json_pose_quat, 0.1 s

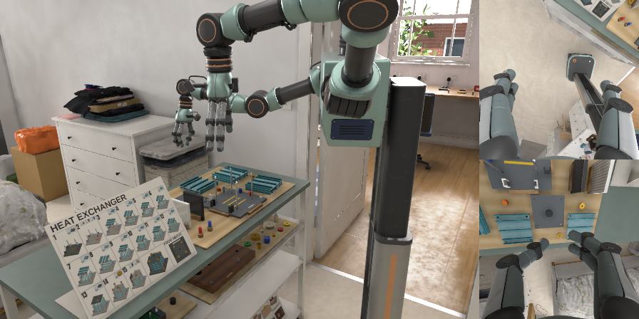R 695 -284 288, 8 15 -98, 36 91 17, 29, tips 0 -24 146, 12 22 147, -12 22 147. L 364 369 515, 0 0 -100, 0 -100 0, 126, tips 0 75 145, 12 -74 147, -12 -74 147. Base. Camera 162 1206 759, 18 -93 -33, -98 -18 -3
{"right": {"position": [0.695, -0.284, 0.288], "rotation": [0.026, 0.188, 0.978, 0.084], "gripper": 0.029, "thumb": [0.000, -0.024, 0.146], "index": [0.012, 0.022, 0.147], "middle": [-0.012, 0.022, 0.147]}, "left": {"position": [0.364, 0.369, 0.515], "rotation": [0.001, 1.000, 0.000, -0.001], "gripper": 0.126, "thumb": [0.000, 0.075, 0.145], "index": [0.012, -0.074, 0.147], "middle": [-0.012, -0.074, 0.147]}, "base": [0.000, 0.000, 0.000]}

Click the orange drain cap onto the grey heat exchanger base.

{"right": {"position": [0.675, -0.316, 0.247], "rotation": [0.017, 0.202, 0.977, 0.066], "index": [0.012, 0.023, 0.147], "middle": [-0.012, 0.023, 0.147]}, "left": {"rotation": [0.000, 1.000, 0.000, -0.001]}}
